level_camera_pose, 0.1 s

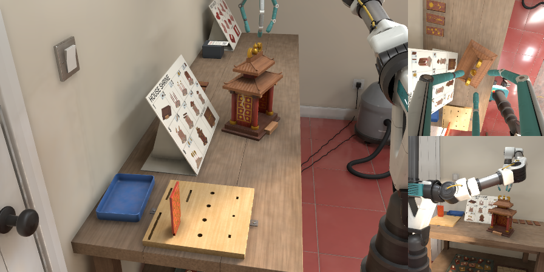R 186 367 1413, 0 100 0, 86 0 -52, 67, tips 0 -40 200, 35 20 200, -35 20 200. Base. Camera 724, -1 49 87, 100 2 0
R546592603500600500586500448067t500500500i500500500m500500500 B500500500

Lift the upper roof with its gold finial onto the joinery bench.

R546593603500600500585500448068
